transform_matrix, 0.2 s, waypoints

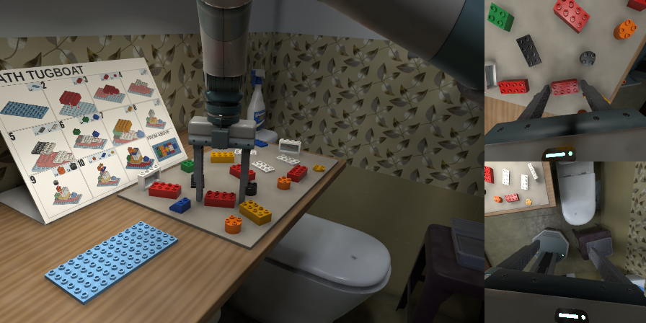R 406 -168 322, 0 0 -100, 0 -100 0, 128. L 548 383 27, 0 0 -100, -74 -67 0, 79. Camera 32 829 385, 66 -65 -38, -68 -73 5
right matrix: 1.000 0.000 -0.002 0.406 0.000 -1.000 -0.001 -0.168 -0.002 0.001 -1.000 0.322; gripper: 0.128
left matrix: 0.671 -0.742 -0.002 0.548 -0.742 -0.671 0.004 0.383 -0.004 -0.001 -1.000 0.027; gripper: 0.079

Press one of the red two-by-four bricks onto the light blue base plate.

right matrix: 1.000 0.000 -0.001 0.407 0.000 -1.000 0.000 -0.168 -0.001 0.000 -1.000 0.322
left matrix: 0.671 -0.742 0.001 0.548 -0.742 -0.671 0.001 0.383 0.000 -0.002 -1.000 0.026; gripper: 0.039
